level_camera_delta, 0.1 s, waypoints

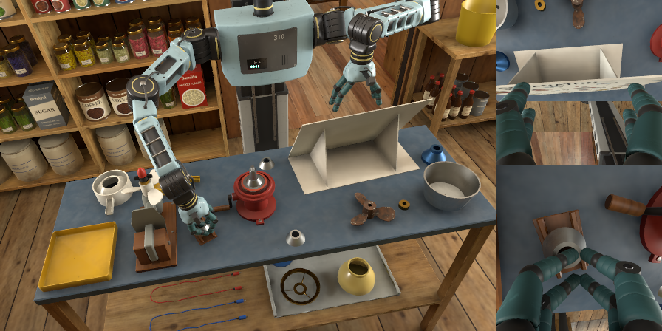R -200 921 716, 22 97 9, 91 -23 34, 1, tips 18 -8 130, 19 9 131, -19 7 130, -19 -6 131. L 270 660 956, 0 100 0, -99 0 -14, 112, tips 19 66 131, 19 -66 131, -19 -66 131, -19 66 131. Base. Camera 1783, -5 68 73, 100 8 0

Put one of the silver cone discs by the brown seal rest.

R502495501500500500509t500496500i500504500m500505500r500495500 L540493499500500500500 B501499500
